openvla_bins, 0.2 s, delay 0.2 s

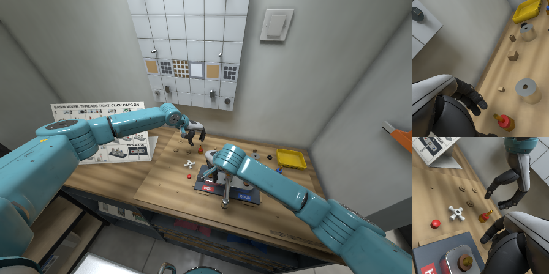R 23 141 572, 0 74 67, -27 -65 71, 46, tips 15 3 124, 15 86 120, 6 44 75. L -45 21 685, 0 74 67, -74 45 -50, 41, tips 15 -19 124, 24 -75 125, 6 -75 125. Base. Camera 577, 0 -74 -67

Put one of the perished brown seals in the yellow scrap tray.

128 132 132 128 128 128 77 128 133 122 128 126 126 128 128 128 129 128 128 128 128 128 111 128 128 128 128 128 128 128 128 128 128 128 128
